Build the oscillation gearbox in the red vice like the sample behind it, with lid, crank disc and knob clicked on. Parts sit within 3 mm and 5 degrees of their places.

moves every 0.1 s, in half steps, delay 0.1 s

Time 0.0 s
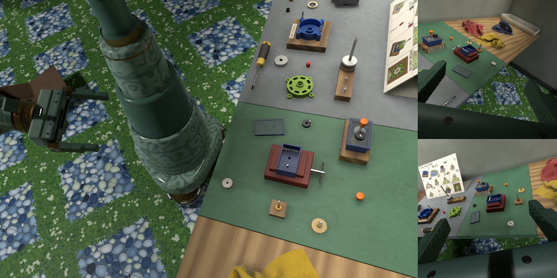C558 R423624340597525500496513401110e333566383 L481626451519523405403490478110e414576530

hold
B502500500
B509501500
B517502500
B525503500
B531503500
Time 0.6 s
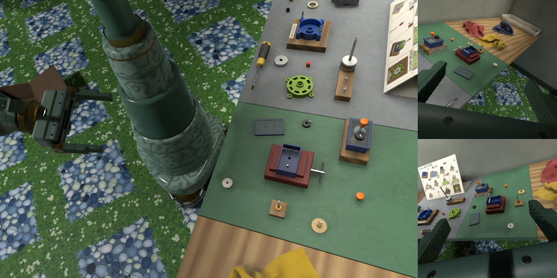C558 R427624338597525500496513401110e336566382 L485626450519523405403490478110e418576529

B534504499
B534504499
B533504500
B529503500
B522502500
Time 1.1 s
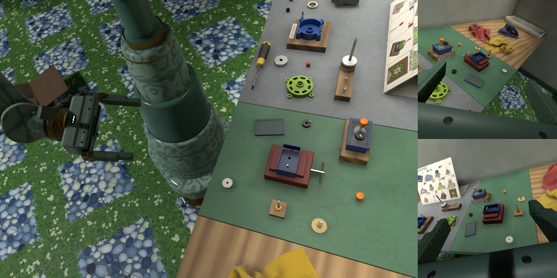C558 R444624333597525500496513401110e352566377 L502626444519523405403490478110e434576524

B514501500
hold
hold
hold
hold
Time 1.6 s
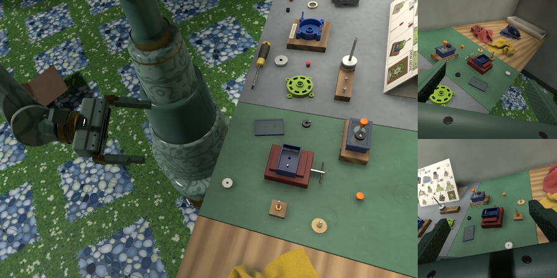C558 R448624331597525500496513401110e358566375 L506626442519523404403490478110e440576522

hold
hold
hold
hold
hold
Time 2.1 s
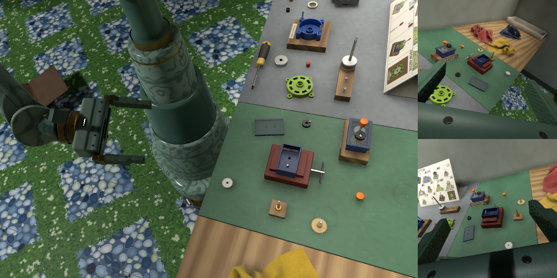C558 R448624331597525500496513401110e358566375 L506626442519523405403490478110e440576522

R500510500e500510500 L502510499e507506513
R502524499e500522500 L502524499e514518521
R500536500e500536500 L500536500e516530523
R500546500e504544499 L500546500e514538515
R500554500e506548498 L501554502e515542509
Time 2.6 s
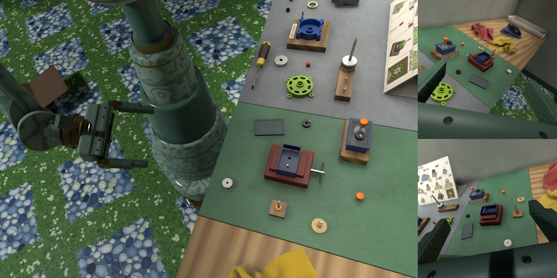C558 R448630331597525500496513401110e358570375 L506632442519523405403490478110e442580525

R500550500e504546499 L500550500e510542508
R500542500e500542500 L500544500e507540511
R500544500e500542500 L498544501e506540509
R500544500e502542499 L498544501e506540507
R500542500e500542500 L500542500e506540507
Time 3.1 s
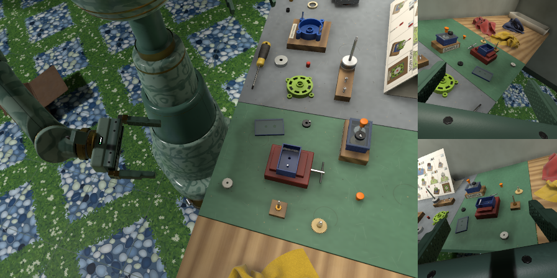C558 R448643331597525500496513401110e359582375 L506645442519523404403490478110e445591527

R500542500e501542502 L502542499e506540507
R498540501e498540501 L500540500e504540507
R500542500e500542500 L501540502e504540507
R500542500e500542500 L501542502e506540507
R500536500e498540501 L500536500e507538511
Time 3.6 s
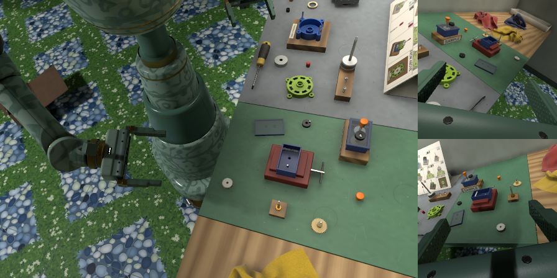C558 R448654331597525500496513401110e359593375 L506656443519523404403490478110e447601529

R500522500e492530502 L500524500e506528515
Le505514511
hold
hold
hold
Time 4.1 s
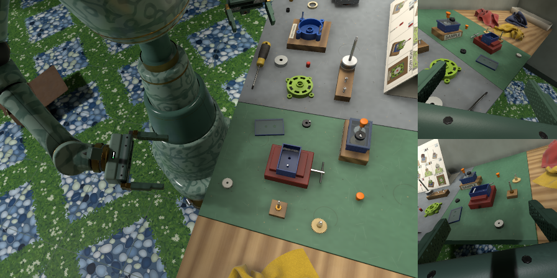C558 R448658331597525500496513401110e358599375 L506660443519523404403490478110e448607531

hold
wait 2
Re496504501 L500498500e500504506
Le500508508
Re490508501 Le501510512
Re488508501 Le501512512
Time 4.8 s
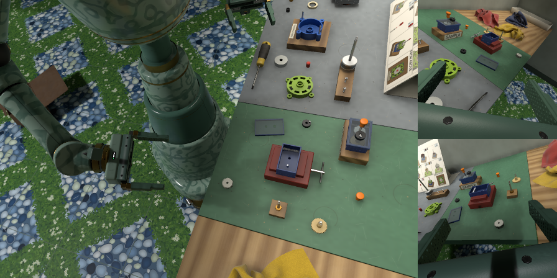C558 R448658331597525500496513401110e358600375 L506660442519523404403490478110e448608532

Re488512501 Le500514515
R500498500e485512500 Le501516518
Re484514500 Le503518520
Re484516500 Le504520522
R500498500e484518500 Le506522523
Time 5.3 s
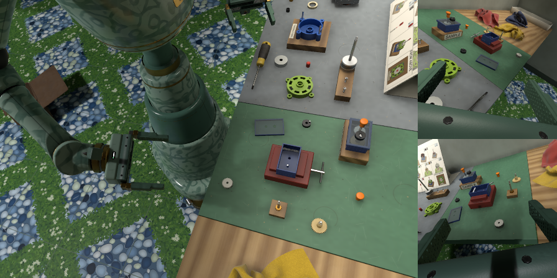C558 R448658331597525500496513401110e354603375 L506660443519523405403490478110e448612536

Re484518500 L499498498e506522523
Re484518500 Le508522523
Re485518498 Le510522524
Re485518498 Le512522524
Re485518500 Le512520524
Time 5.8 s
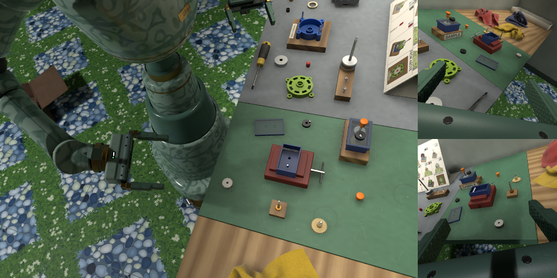C558 R448658331597526499496513401110e350607375 L506660442519523405403490478110e451617543

Re487516499 Le514520523
Re489516499 Le516518523
R501500502e490516501 Le518518520
Re492516500 Le518518520
Re492516500 Le520516522
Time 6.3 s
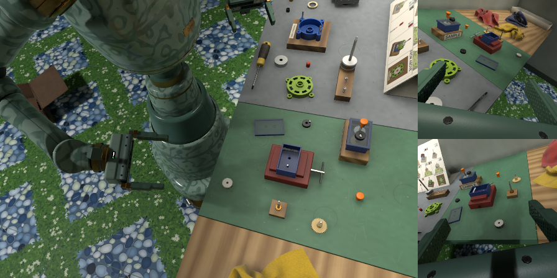C558 R448658331597525499496513401110e347611374 L506660442519523405403490478110e455622549

Re492514500 Le524514521
Re494514502 Le526514520
R500500500e497514503 Le523512517
Re497512503 L499500498e522510513
Re499510502 Le519506510
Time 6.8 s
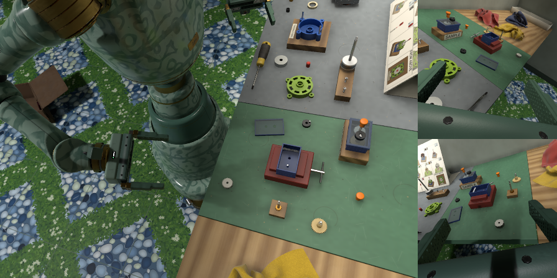C558 R448658331597526499496513401110e345615374 L506660443519523405403490478110e461625555

R500502500e499508502 Le517506508
Re499508504
Re501506502 L502502499e509504504
Le507504502
hold
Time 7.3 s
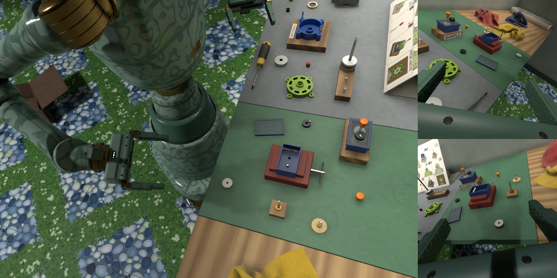C558 R448658331597525499496513401110e344616375 L506660443519523405403490478110e466626557

hold
hold
hold
R511502495501500502460
R524504490501500504460e508516477
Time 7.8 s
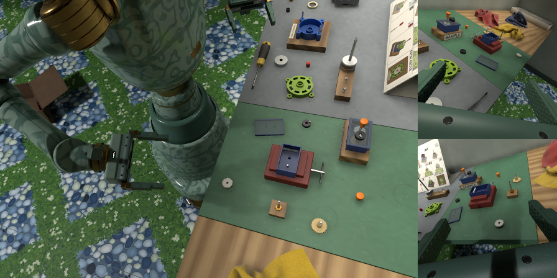C558 R448658331597525499496513401110e344617375 L506660442519523405403490478110e466626557

R548510479503502505460e514524451
R569514470504502507469e524520411
R587516461506502509500
R596518456509504510500
R600518457511504512500
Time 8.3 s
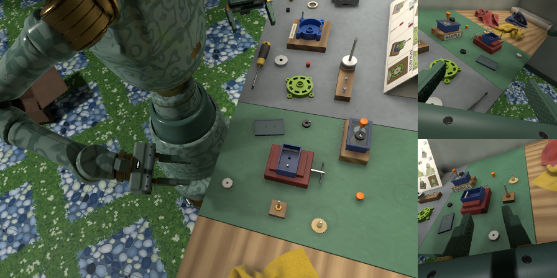C558 R465661324595531500494517402040e349621357 L506660442519523405403490478110e466626557

R603518459511502512500
R604520463511502512500
R600522464511504512500
R575518470507504513500
R548512479503502512500
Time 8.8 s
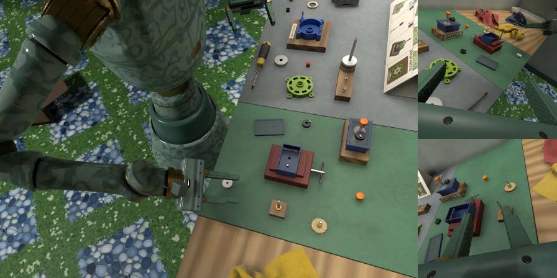C558 R492667314592539501490526404040e374613318 L507660442519523405403490478110e466626557

R534510487501502510500
R534510487500502508500
R535510485502502508500
R534508487502502508500
R532508489500500508500
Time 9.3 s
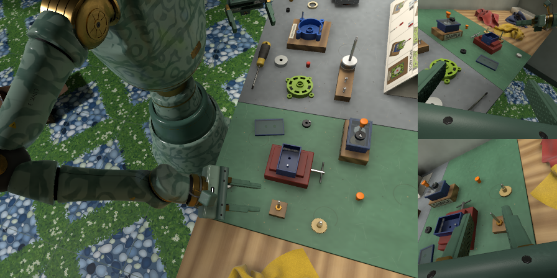C558 R502669310589546501487527405040e390606307 L507660442519523405403490478110e466626557

R530508490498500509500
R531510492499502511500
R529510490499502511500e537498490
R531510492499502511500e535502493
R533512493497502511500e542504493
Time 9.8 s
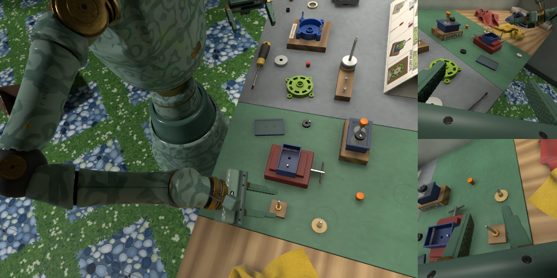C558 R510672307585553499484525405040e400605304 L507660442519523405403490478110e466626557

R553516488493504520500e568500491
R569526486489506530500
R574528489489508536500
R564528494487508537500
R553524497488508532500
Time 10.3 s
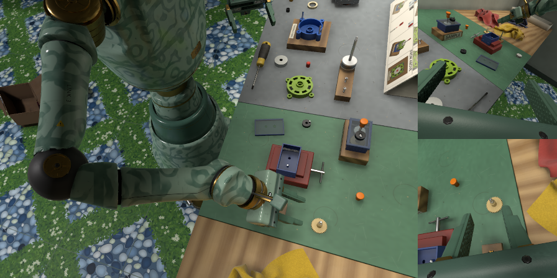C558 R525678304570571491475513404040e420606302 L507660442519523405403490478110e466626557

R544522501489508528500
R530516505493506520500
R518510506495504514500
R509502502
hold
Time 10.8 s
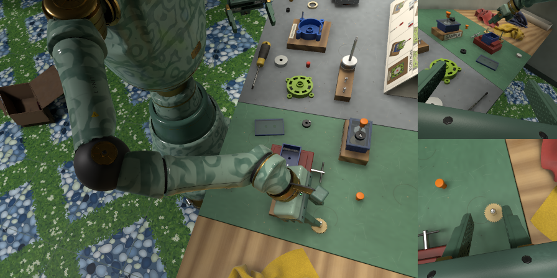C558 R534682304555582483469500405040e438606305 L507660442519523405403490478110e466626557

hold
R499506498
R501516496500502500500
R505530495
R509538494
R508542492
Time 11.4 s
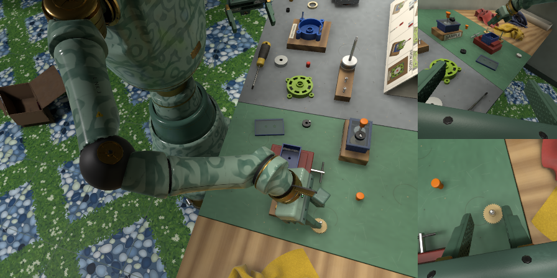C558 R535686303554582482468500405040e441608306 L506660442519523405403490478110e466626557

R510538491
R510532491
R511526495
R507516496
R506508498
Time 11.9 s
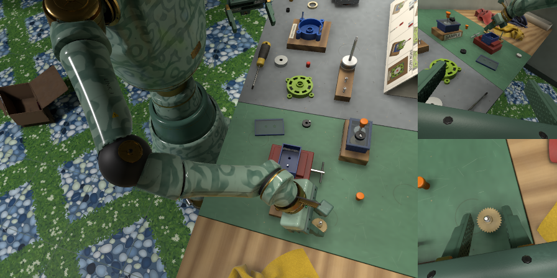C558 R537695301554582482468500405040e446613309 L507660442519523405403490478110e466626557

hold
hold
hold
R498500501500500500460
hold
hold
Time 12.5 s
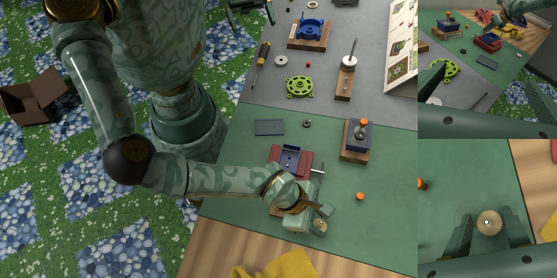C558 R538697301554582482468500405036e446613310 L507660442519523405403490478110e466626557

R500498500
hold
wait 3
R500490500
R499476502
R495456512
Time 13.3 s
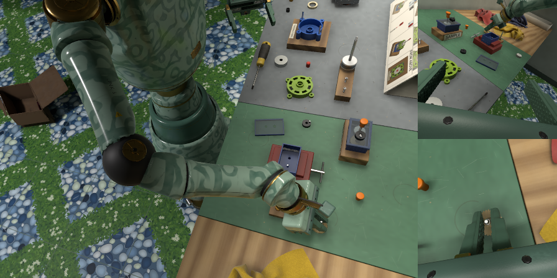C558 R538695301554582482468500405011e446613310 L507660442519523405403490478110e466626557

R490444525
R480444551 L498498501
R470452574
R465460588
R462466591
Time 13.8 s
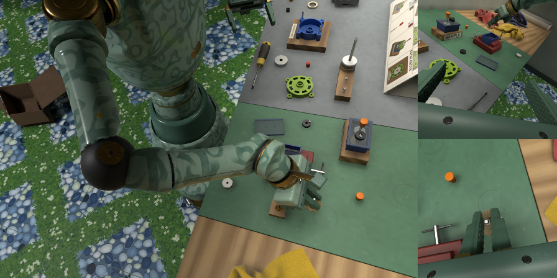C558 R533682313555582482468500405011e440608306 L506660442519523405403490478110e466626557

R462468593
R464472590
R469488580
R474504565
R483516539
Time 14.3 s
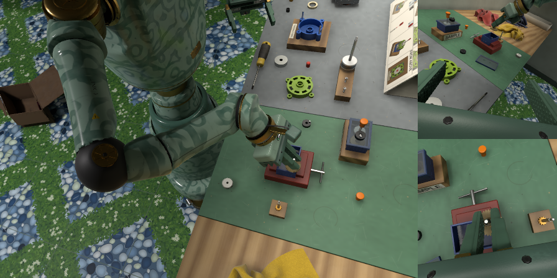C558 R525676335555582482468500405011e438608305 L506660442519523405403490478110e466626557

R494520516
R499514504
hold
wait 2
R499502498
R499506498
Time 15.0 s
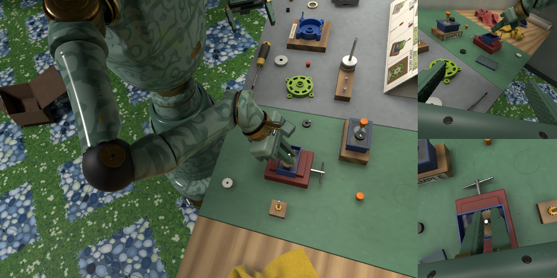C558 R523680339554582482468500405011e439610306 L506660442519523405403490478110e466626557

R500510500
R500510500
R498510501
R498510501
R500510500
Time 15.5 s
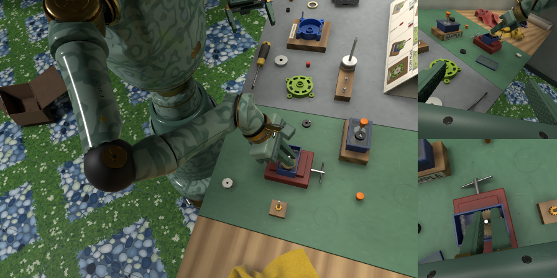C558 R523682338554582482468500405011e439612307 L506660442519523405403490478110e466626557

R500510500
R500510500
R498510501
R498510501
R498510501
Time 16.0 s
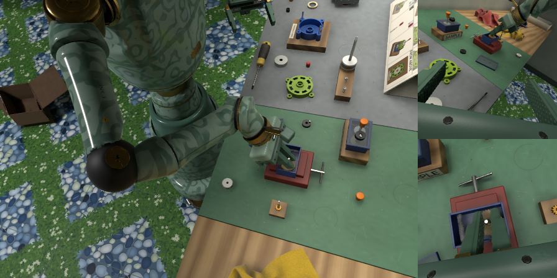C558 R523685338554582482468500405011e440613307 L506660442519523405403490478110e466626557

R500512500
R500510500
R500506500
hold
hold
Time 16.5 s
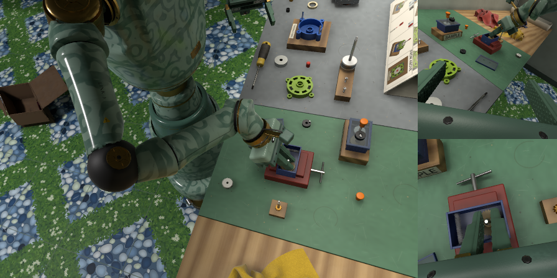C558 R523687338555582482468500405011e440614308 L506660442519523405403490478110e466626557

R500504500
R500502500500500500515
R500500500500500500505
hold
R499500498
hold
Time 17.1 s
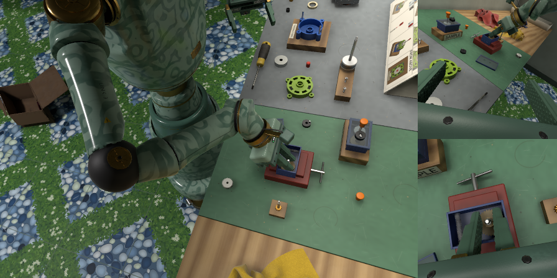C558 R523687338555582482469500405016e440614308 L506660442519523405403490478110e466626557

hold
hold
R496490501
R488482501
R467478500499502498500
R446482500499506496534
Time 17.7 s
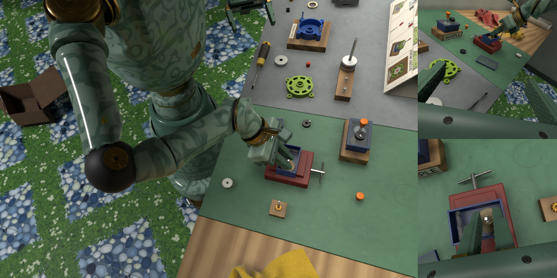C558 R521685338555582482468500405016e439613307 L506660442519523405403490478110e466626557

R425496497498508494500
R410510495496508493500
R401518493496510491500
R401520493496510491500
R401520495496510493500
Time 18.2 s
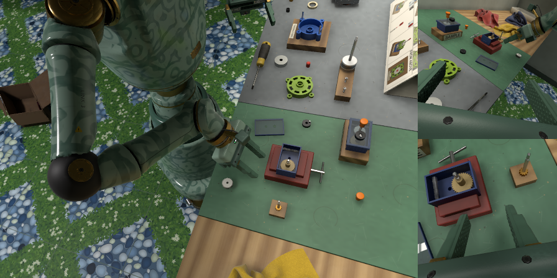C558 R500685337558577476461500408050e423613304 L506660442519523405403490478110e466626557

R403518492496510493500e436492500
R414516494496508493500
R428514494496506493500
R450510497499506496500
R468506498499504498500 L500500500
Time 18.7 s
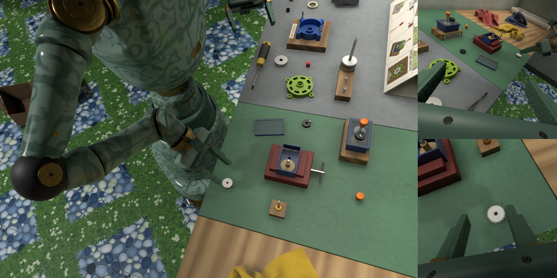C558 R478690336561573469455500411050e406612304 L506660442519523405403490478110e466626557

R485504500
hold
hold
hold
R505504497
R511510493
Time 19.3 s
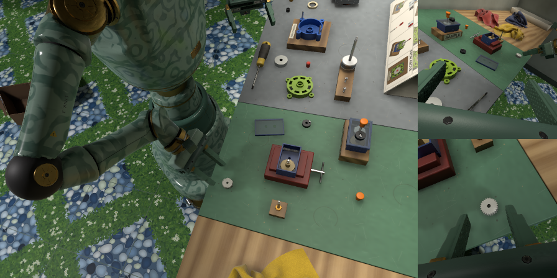C558 R475690336561572468454500411050e404612305 L506660442519523405403490478110e466626557

R518520489
R523526486
R525526485
R519522487
R513516493
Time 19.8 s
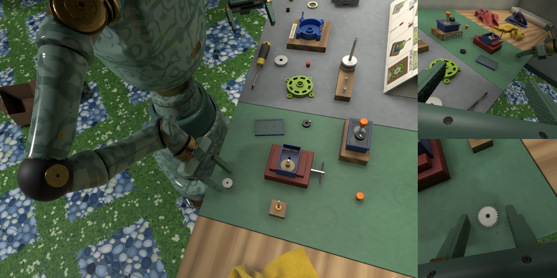C558 R480696332561572468454500411050e407614305 L506660442519523405403490478110e466626557

R507508496
hold
R502500499
R500500500500500500460
R500500500499500498460
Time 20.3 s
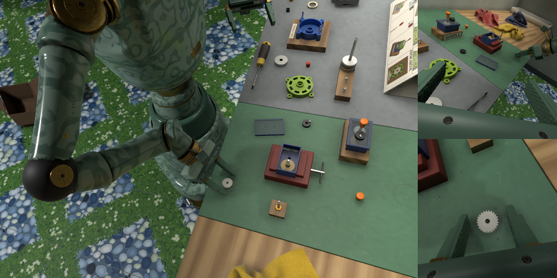C558 R482698332561572468454500411050e409616305 L506660442519523405403490478110e466626557

R500500500500500500460
R500500500500500500490
R500500500500500500490
R498500501500500500490
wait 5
R500490500
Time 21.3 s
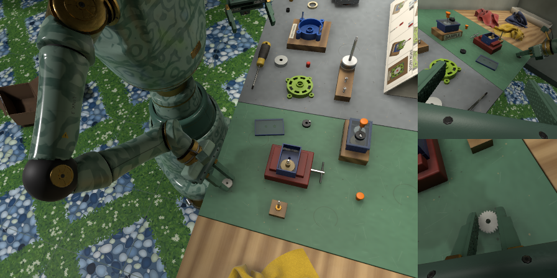C558 R482698332561572468454500411026e409616305 L506660442519523405403490478110e466626557

R504478499
R518464491
R534456479
R555452467
R569452457
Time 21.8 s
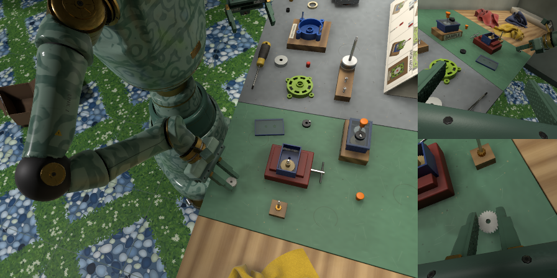C558 R487690329561572468454500411026e408612304 L506660442519523405403490478110e466626557

R575452454
R573452454e531476492
R566458460
R555468465
R536488478
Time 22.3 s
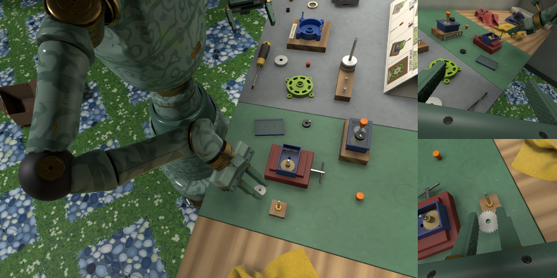C558 R505679317561572468454500411026e415607302 L506660442519523405403490478110e466626557

R516506490
R505510497
hold
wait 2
R500500500
R503500497
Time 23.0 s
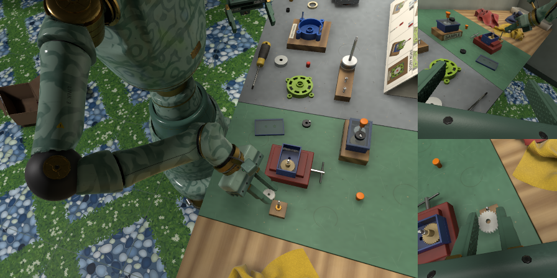C558 R508679315561572468454500411026e418607302 L506660442519523405403490478110e466626557

R507502496
R511502495
R511502495
R510500497
R509500496
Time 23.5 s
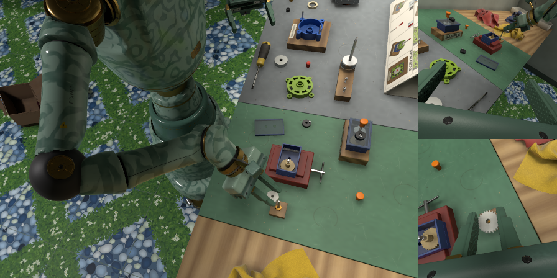C558 R511680314561572468454500411026e419607302 L506660442519523405403490478110e466626557

R509502496
R509502496
R509502496
R509502496
R507504496
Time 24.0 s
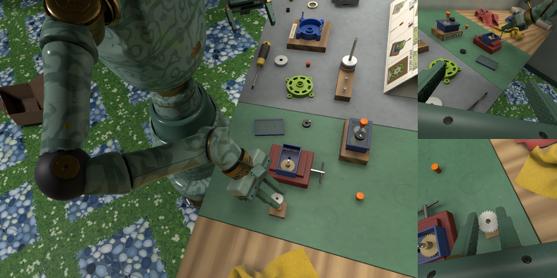C558 R513681312561572468454500411026e421608302 L506660442519523405403490478110e466626557

R506506498
R502508499
R500510500
R498512501
R500512500
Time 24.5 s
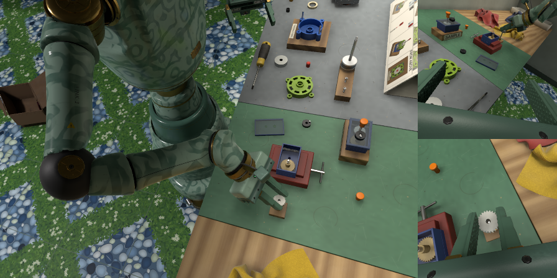C558 R514683312561572468454500411026e422609303 L506660442519523405403490478110e466626557

R500510500
R500510500
R498512501
R498512501
R500510500
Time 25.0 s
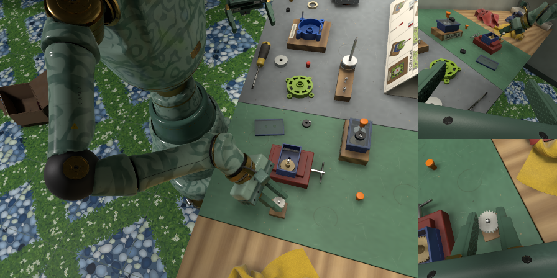C558 R514686312561572468454500411026e423610303 L506660442519523405403490478110e466626557

R500510500
R500510500
R498510501
R498510501
R500512500
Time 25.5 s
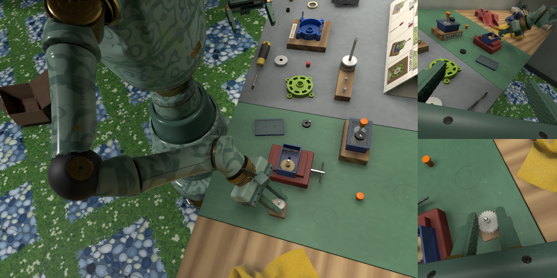C558 R514689312561572468454500411026e424612304 L506660442519523405403490478110e466626557

R500512500
R500510500
R500510500
R500510500
R498510501
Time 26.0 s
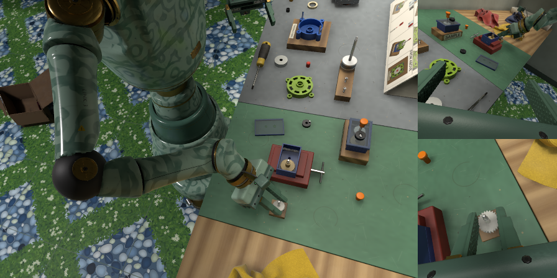C558 R514692312561572468454500411026e425613304 L506660442519523405403490478110e466626557

R498506501
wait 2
R498502501
R498500501500500500515
R500498500500500500509
hold
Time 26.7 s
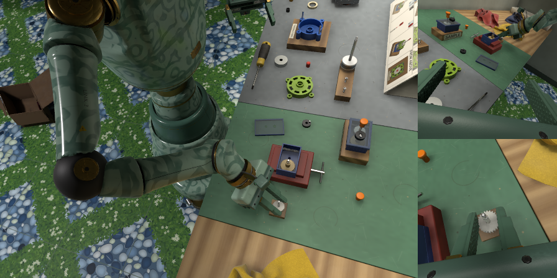C558 R514693312562572468454500411026e425614305 L506660442519523405403490478110e466626557

R500498500
hold
hold
R496492501
R494486502
R495482503
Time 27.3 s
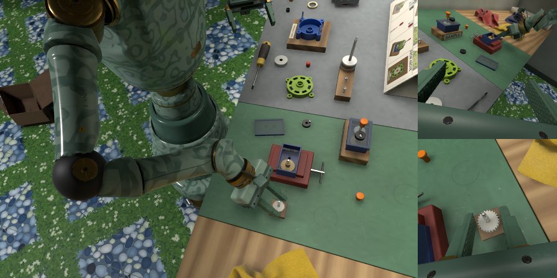C558 R514692312562572468454500411035e424614304 L506660442519523405403490478110e466626557

R495486503
R497492503
R498496501
hold
hold
R498500501500500500466
